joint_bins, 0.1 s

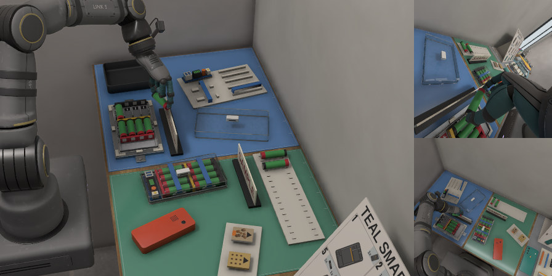R joints -85 27 -43 94 -16 79 116, 378 239 113, 1 1 -100, 39 -92 0, 40, tips 13 4 104, 12 75 105, 6 37 55. Torso joints 473. Base. Camera 223 -973 1043, 16 74 -66, 98 -21 1

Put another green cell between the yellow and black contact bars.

127 139 132 118 142 139 147 79 128 128 128 128 128 128 128 128 128 128 128 128 128
